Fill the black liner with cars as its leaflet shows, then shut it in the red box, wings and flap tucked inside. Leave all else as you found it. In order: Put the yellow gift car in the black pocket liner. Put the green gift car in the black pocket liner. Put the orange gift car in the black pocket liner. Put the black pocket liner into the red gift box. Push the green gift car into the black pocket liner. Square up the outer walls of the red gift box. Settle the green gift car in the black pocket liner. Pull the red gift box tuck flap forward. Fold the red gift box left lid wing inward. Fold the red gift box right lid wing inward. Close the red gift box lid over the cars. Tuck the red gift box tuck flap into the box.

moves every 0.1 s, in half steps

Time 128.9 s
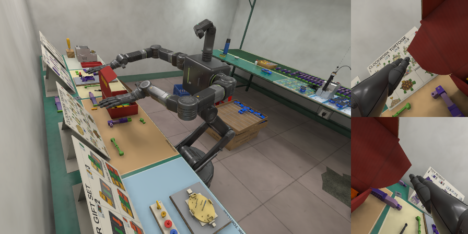C533 R374645574466591475425458448029t555604574i527643597m504653602r483645598l460622585e470599647 L432645471463591482581542541030t556397574i527357597m504347602r482355598l460377585e528606435

R480494476 L502496501500502502500
R496496491500498502500
R501496498
hold
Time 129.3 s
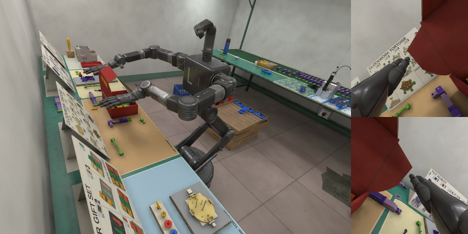C533 R372645572466591475427458447029t555604574i527643597m504653602r483645598l460622585e467600644 L432645472462591482581542540030t556397574i527357597m504347602r482355598l460377585e528606435

R503496497 L502500501
R508498490 L498500509
R514498480500498500500 L496498519
R522498480 L498496527
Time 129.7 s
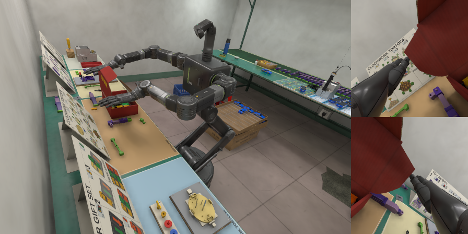C533 R373645569466591474427458447029t555604574i527643597m504653602r483645598l460622585e467600643 L431645474462591482581542540030t556397574i527357597m504347602r482355598l460377585e527607436

R531496484 L506498532498500500500
R539496493 L515498536
R544494495t503499500 L522498540
R548494493 L521496544
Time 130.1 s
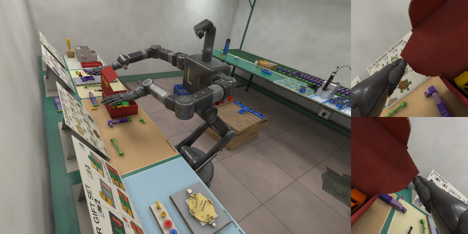C533 R380645569467591474426458448027t545607575i527643597m504653602r483645598l460622585e470599647 L434645480461590482580543542027t545394575i527357597m504347602r482355598l460377585e525608439

R548494486t508498499 L518496547t511503500e480496521
R549494482t511498498 L516496550t514503499e478492526
R543498483502496501500t511497499 L512500542t513504499
R538498480502492501500t510497499 L506500540498506499500t509503499
